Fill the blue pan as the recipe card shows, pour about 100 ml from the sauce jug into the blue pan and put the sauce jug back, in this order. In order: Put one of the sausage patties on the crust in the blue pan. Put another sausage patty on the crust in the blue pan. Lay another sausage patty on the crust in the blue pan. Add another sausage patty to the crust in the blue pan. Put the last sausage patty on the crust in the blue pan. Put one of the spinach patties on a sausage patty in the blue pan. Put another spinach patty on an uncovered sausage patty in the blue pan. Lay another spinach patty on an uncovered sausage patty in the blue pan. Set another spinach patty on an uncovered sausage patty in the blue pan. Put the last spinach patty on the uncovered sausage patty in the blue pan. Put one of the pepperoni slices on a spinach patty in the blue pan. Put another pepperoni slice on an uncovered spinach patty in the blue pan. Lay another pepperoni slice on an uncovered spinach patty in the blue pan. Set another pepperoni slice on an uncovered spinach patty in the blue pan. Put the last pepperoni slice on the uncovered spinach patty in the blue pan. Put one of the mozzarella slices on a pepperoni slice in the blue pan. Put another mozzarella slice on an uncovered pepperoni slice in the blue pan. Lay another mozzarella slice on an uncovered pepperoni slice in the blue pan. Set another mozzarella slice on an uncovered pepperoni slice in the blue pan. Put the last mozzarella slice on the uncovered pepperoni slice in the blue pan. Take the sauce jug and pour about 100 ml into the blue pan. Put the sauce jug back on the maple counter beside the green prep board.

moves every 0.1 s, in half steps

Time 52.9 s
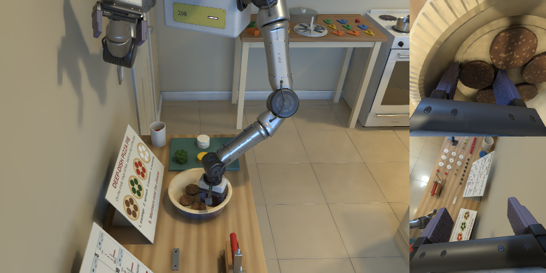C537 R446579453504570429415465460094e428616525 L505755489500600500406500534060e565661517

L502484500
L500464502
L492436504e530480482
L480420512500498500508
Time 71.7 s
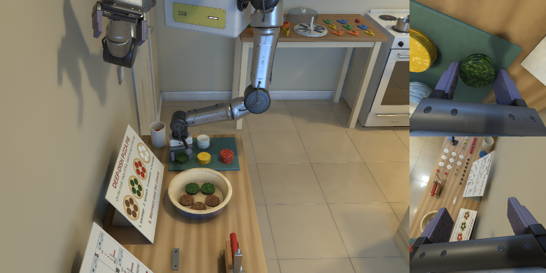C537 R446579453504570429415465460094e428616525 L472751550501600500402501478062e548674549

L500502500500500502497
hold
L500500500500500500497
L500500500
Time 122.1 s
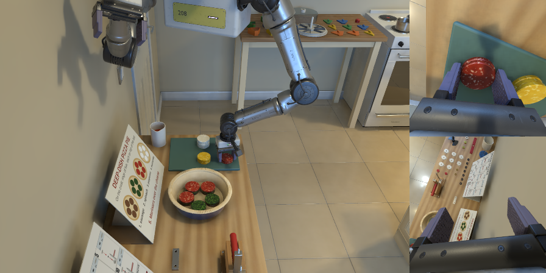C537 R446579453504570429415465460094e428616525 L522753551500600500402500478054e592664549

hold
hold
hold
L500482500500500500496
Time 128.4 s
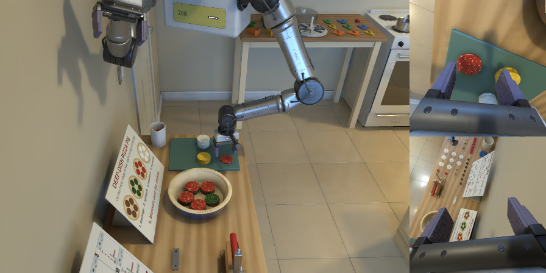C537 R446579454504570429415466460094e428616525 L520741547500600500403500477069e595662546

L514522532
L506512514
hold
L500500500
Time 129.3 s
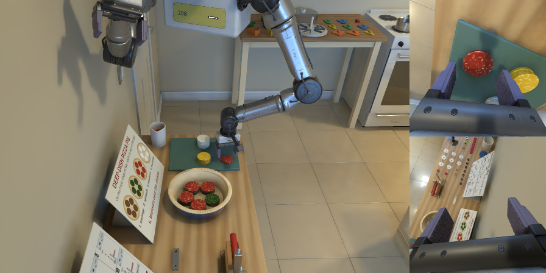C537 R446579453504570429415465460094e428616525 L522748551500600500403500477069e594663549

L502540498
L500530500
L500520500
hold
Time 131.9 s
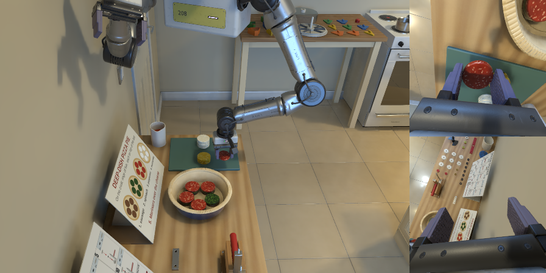C537 R446579453504570429415465460094e428616525 L517736533500600500400500491049e593660536

L470500390500532500500e462488428
L470500390500532500500
L470500392500534500500
L472500392500532500500
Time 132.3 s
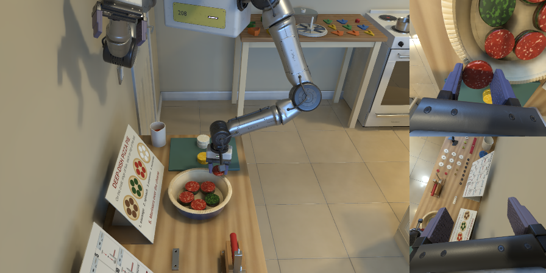C537 R446579453504570429415465460094e428616525 L511736509500600500401500515049e584657521

L472502400500530500500
L476504414500526502500
L484508440500518500500
L492510462498510500500
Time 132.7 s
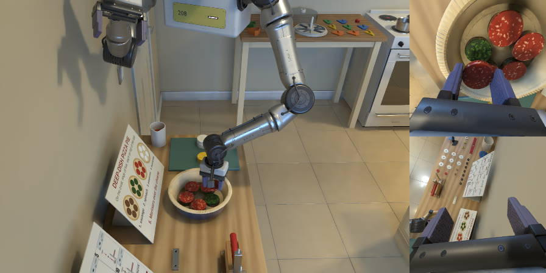C537 R446579453504570429415465460094e428616525 L506737491500600501406500533049e575655513

L496508484
L498502494500500500500
hold
L500500500
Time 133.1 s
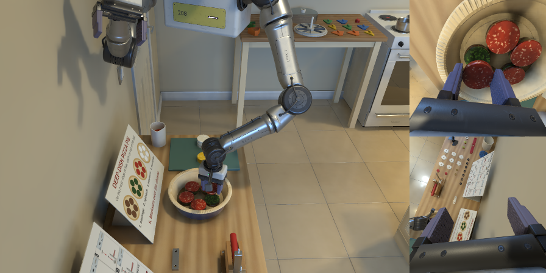C537 R446579453504570429415465460094e428616525 L505738489500600500406500535049e574655512

hold
hold
hold
L502500502
hold
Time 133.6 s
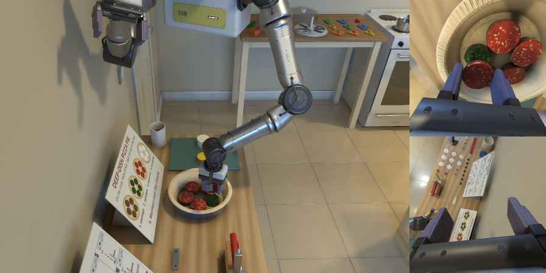C537 R446579453504570429415465460094e428616525 L505738489500600500406500535049e574655512

hold
hold
L500520498e490502498
L498542498
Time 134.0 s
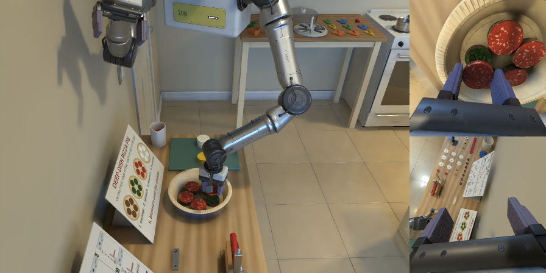C537 R446579453504570429415465460094e428616525 L505741489500600500406500535049e573655512

L498550498
L498548502
L502536500
L500524500500500500512
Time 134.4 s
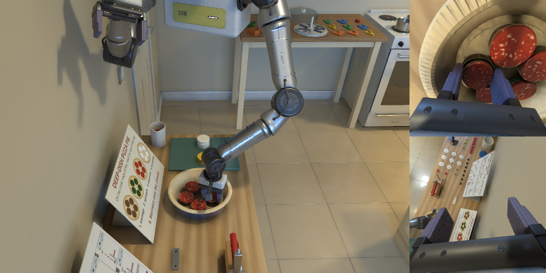C537 R446579454504570429415465460094e428616525 L505750489500600500406500535049e568658514

hold
hold
hold
L500500500
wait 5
L498500498
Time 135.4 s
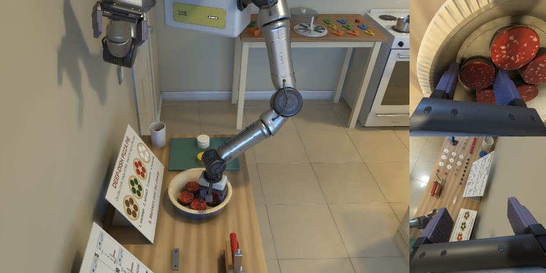C537 R446579453504570429415465460094e428616525 L505751489500600500406500535061e567659515

hold
hold
hold
L498482502
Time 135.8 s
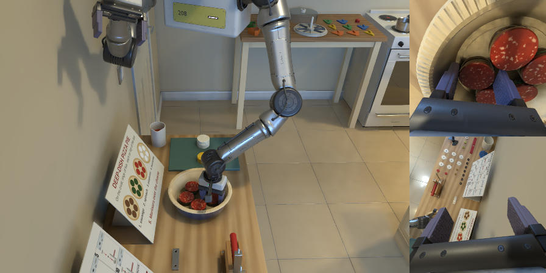C537 R446579453504570429415465460094e428616525 L505751489500600500406500535061e567659515

L494460504
L488436516500498500500
L482428536500494500508
L484448570500488500500e526500512
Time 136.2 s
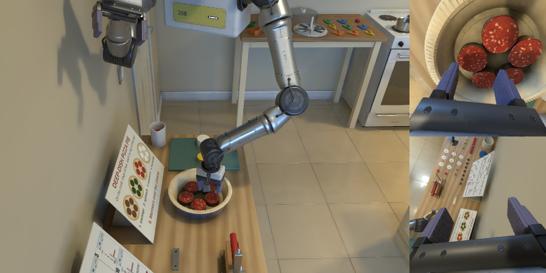C537 R446579453504570429415465460094e428616525 L502739492500600500406500533061e572656514

L488478598500482500500e520512530
L492498614500480500500
L492502614500480500500
L490500614500480500500
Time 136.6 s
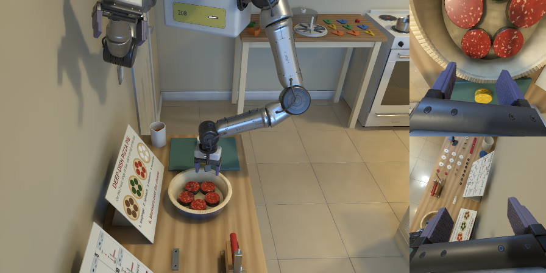C537 R446579454504570429415465460094e428616525 L500736514500600500402500520069e576660522

L490500614500480500500
L492500614500480500500e502526558
L494502612502478500500e500526560
L492500610502478500500e496526566
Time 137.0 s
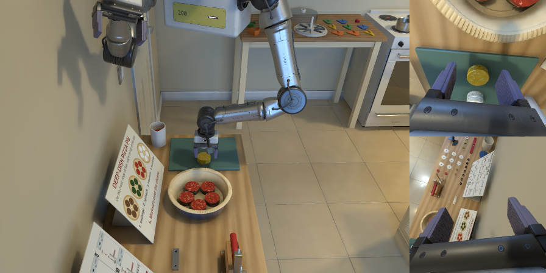C537 R446579453504570429415465460094e428616525 L499736539500600500400500504069e577666535

L492500612500480500500e494524570
L490500614500480500500e492520574
L492500612500480500500e490518576
L492500602500482500500e492514572
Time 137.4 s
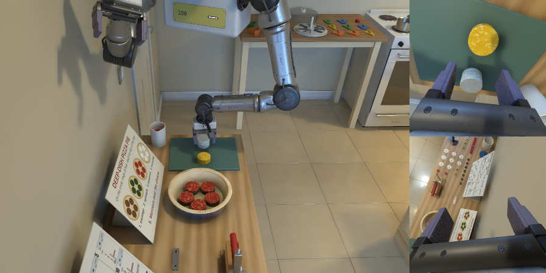C537 R446579453504570429415465460094e428616525 L497736563500600500401500489069e576671551

L494502590500484500500e492510564
L496502564500486500500e494506548
L496502540500490500500e496504530
L498500518
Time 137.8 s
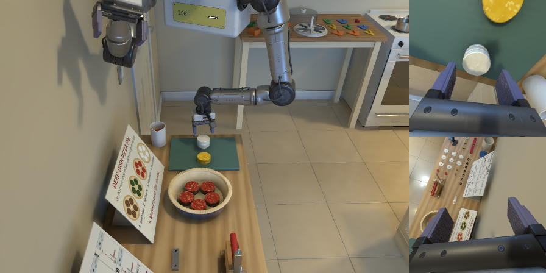C537 R446579454504570429415466460094e428616525 L496737577500600500402500478069e574672562

hold
hold
hold
L502516498500500500497
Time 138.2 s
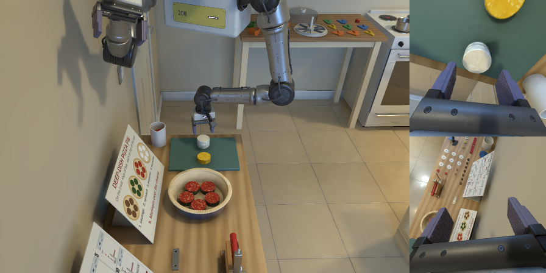C537 R446579453504570429415465460094e428616525 L496737578500600500402500478069e574673562

L502534498500500500496
L502542498
L502540500
L502532500500500500497
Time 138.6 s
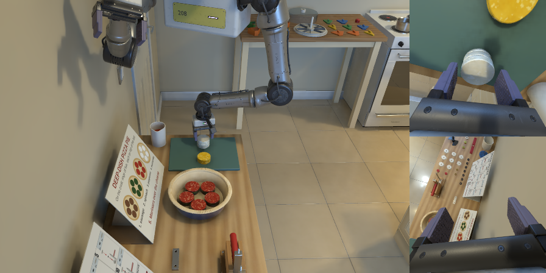C537 R446579453504570429415465460094e428616525 L496745578500600500402500478062e573673563

L500520500
L500508500500500500497
L500502500
L500500500500500500497
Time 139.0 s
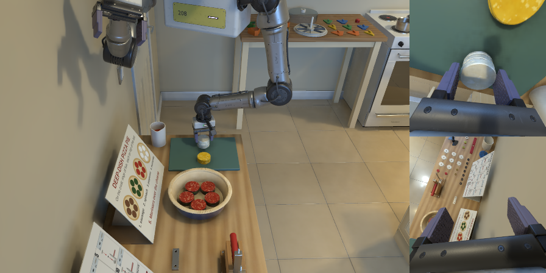C537 R446579453504570429415465460094e428616525 L496747578500600500402500478057e572673563

hold
hold
L500500500500500500497
hold
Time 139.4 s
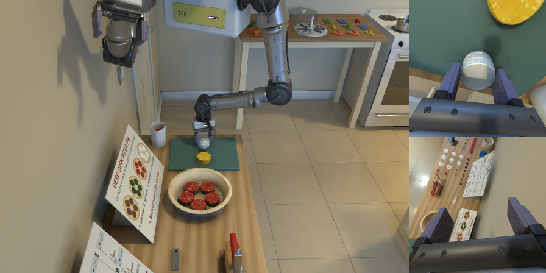C537 R446579453504570429415465460094e428616525 L496747578500600500402500478055e572673563

L500500500500500500496
L500500500500500500509
L500500500500500500497
L500500500500500500496
L500500500500500500509
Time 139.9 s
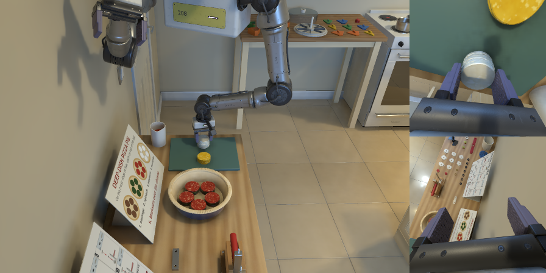C537 R446579453504570429415465460094e428616525 L496747578500600500402500478054e572673563

hold
hold
hold
hold
hold
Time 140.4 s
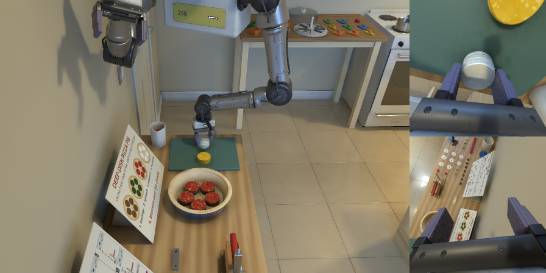C537 R446579453504570429415465460094e428616525 L496747578500600500402500478054e572673563

L500486498
L500468492e510496486
L502454470500504500500
L504450442500508500500
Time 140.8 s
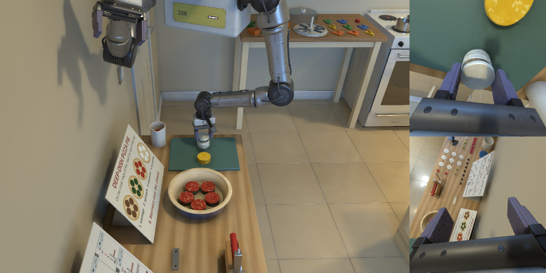C537 R446579454504570429415465460094e428616525 L496741575500600500402500479054e574672560

L506464418500518500500
L508484404500526500500
L506496396500530500500e506482416
L508500396500530500500e504480416
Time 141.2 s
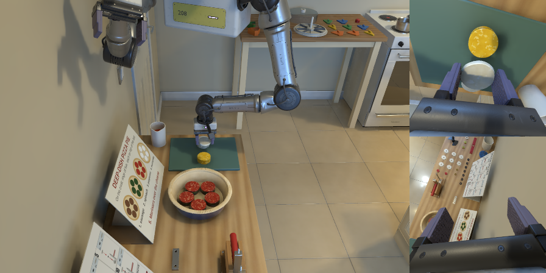C537 R446579454504570429415465460094e428616525 L498736556500600500400500496054e576670546

L506502394500532500500e502476422
L508502396500532500500e502474428
L506500396500530500500e500472430
L508500398500530500500
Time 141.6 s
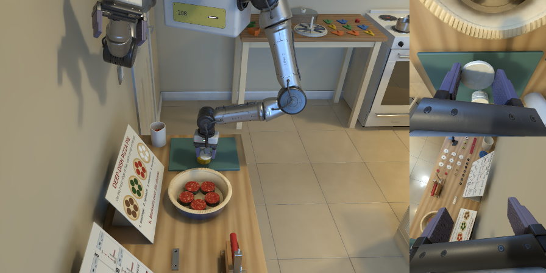C537 R446579453504570429415465460094e428616525 L499736533500600500402500519054e577664530

L506498398500532500500
L508500398500530500500
L506502406500526500500
L506506424500522500500
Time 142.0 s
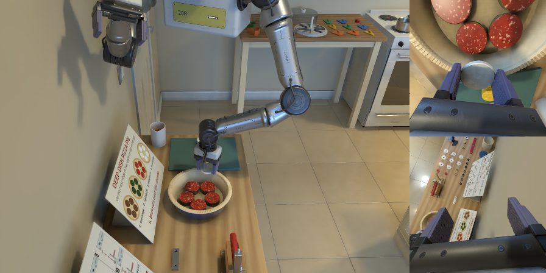C537 R446579453504570429415465460094e428616525 L500737512500600500408500540054e575658518

L504508448500516500500
L504510466500508500500
L500506484
L500502496498502500500
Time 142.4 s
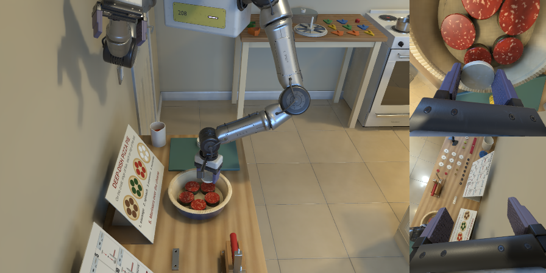C537 R446579453504570429415465460094e428616525 L501738504500600500412500547054e574657515

hold
L500500502500500500500
L500504500
L500518500
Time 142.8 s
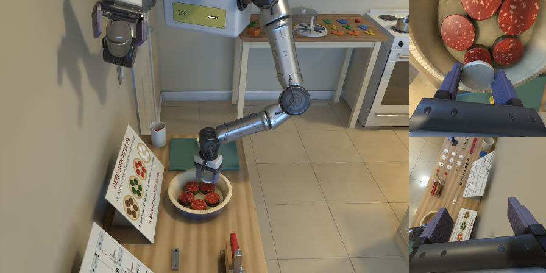C537 R446579453504570429415465460094e428616525 L501738504500600500412500547054e574657515

L500534500
L498540502e480510504
L498540500
L500530498
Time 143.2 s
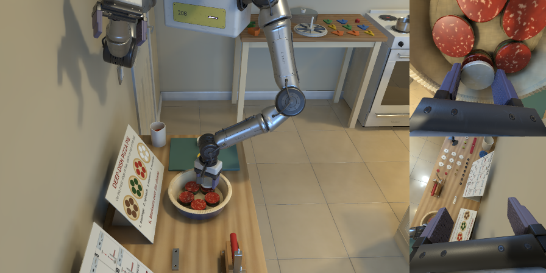C537 R446579453504570429415465460094e428616525 L501746504500600500412500547054e570659516

L500520502500500500510
L500508500500500500507
hold
hold
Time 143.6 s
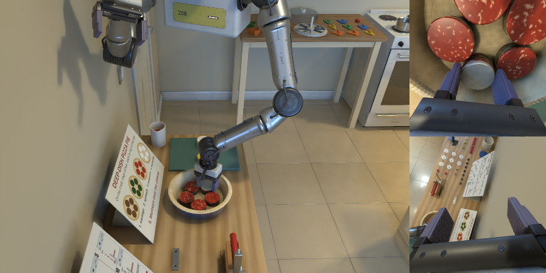C537 R446579453504570429415465460094e428616525 L501749504500600500412500547054e569660517

L500500500
hold
hold
hold
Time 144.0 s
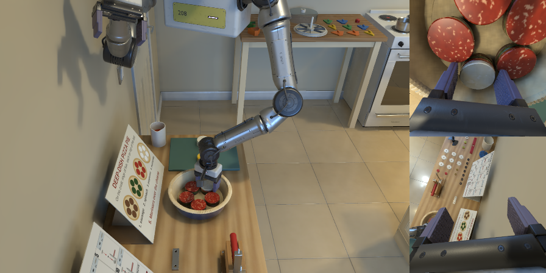C537 R446579453504570429415465460094e428616525 L501749504500600500412500547061e569660517

hold
hold
L498482498
L496464500
L492444508500494500500
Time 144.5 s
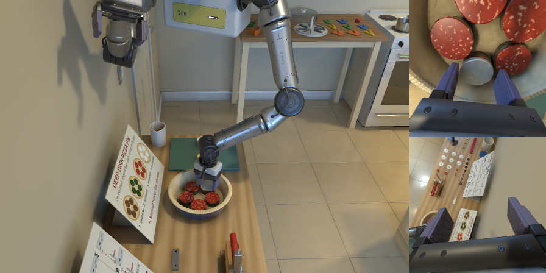C537 R446579453504570429415465460094e428616525 L500745504500600500412500547061e570659516

L488436526500488500508
L488456562500480500500
L494484594500474500500e512520538
L494500614502470500500
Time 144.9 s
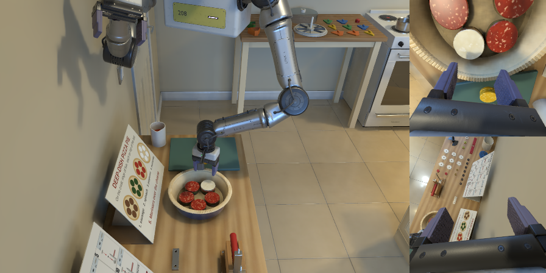C537 R446579453504570429415465460094e428616525 L498736516500600500406500535069e574660520

L496502612500470500500
L496500610500470500500
L496500612500470500500
L494500612500470500500e498526568
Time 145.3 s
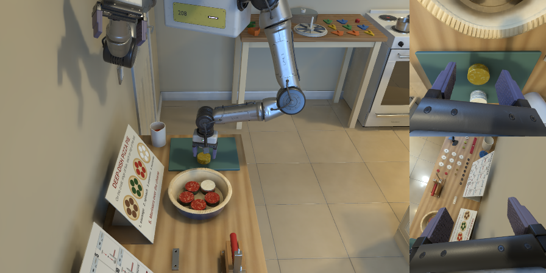C537 R446579453504570429415466460094e428616525 L498736539500600500401500513069e576666534

L494500612500470500500e496522570
L496500610500470500500e496522576
L496502608502470500500e496520580
L496504600502474500500e494516576
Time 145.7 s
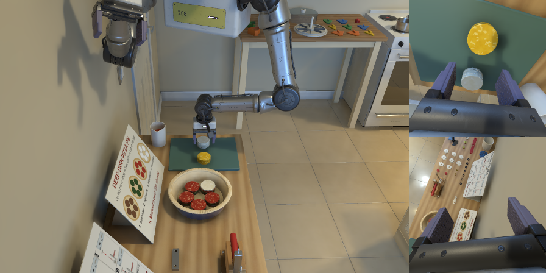C537 R446579454504570429415466460094e428616525 L497736563500600500400500490069e575671550

L496506586500478500500e492510568
L498510562500484500500e494506548
L500512538500490500500
L500508516
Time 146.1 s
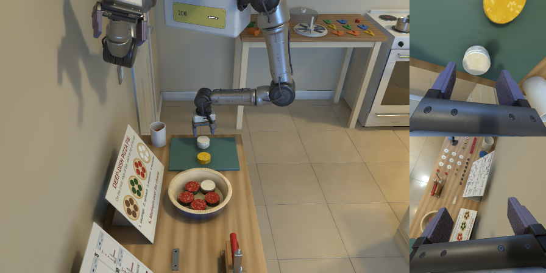C537 R446579454504570429415465460094e428616525 L496738577500600500402500478069e574672561

hold
hold
hold
L500516500500500500497
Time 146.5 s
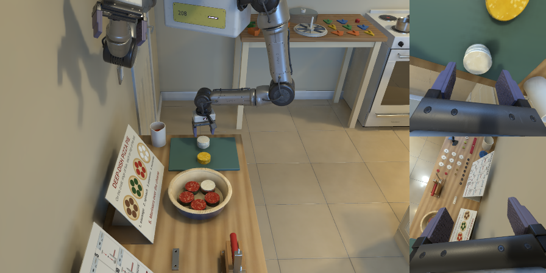C537 R446579453504570429415465460094e428616525 L496739578500600500403500478069e574673562

L500532500500500500496
L500540502
L500540500
L500532500500500500497
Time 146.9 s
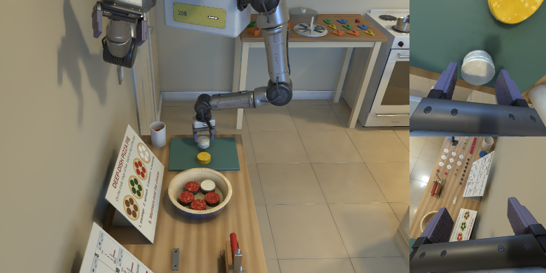C537 R446579454504570429415465460094e428616525 L496747578500600500403500478062e572673563

L500520500
L500508500500500500497
hold
L500500500500500500497
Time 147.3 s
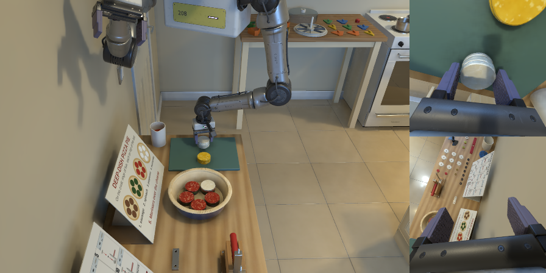C537 R446579453504570429415465460094e428616525 L496749578500600500403500477057e571673563

hold
L500500500500500500497
hold
hold
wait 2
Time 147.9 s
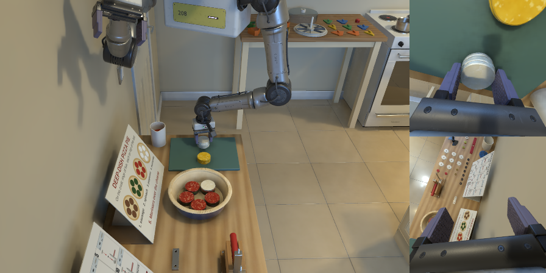C537 R446579453504570429415465460094e428616525 L496749578500600500403500477055e571673563

L500484498e504498490
L498466492
L496450470500498500500
L492442448500494500500
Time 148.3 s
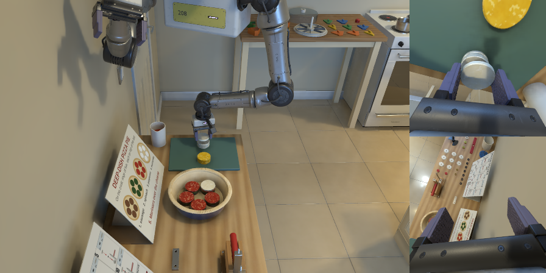C537 R446579454504570429415465460094e428616525 L496741574500600500403500476055e573673561

L490456422500484500500
L488478406500474500500e498496462
L486492396500468500500e490498462
L484498394500466500500e486498466
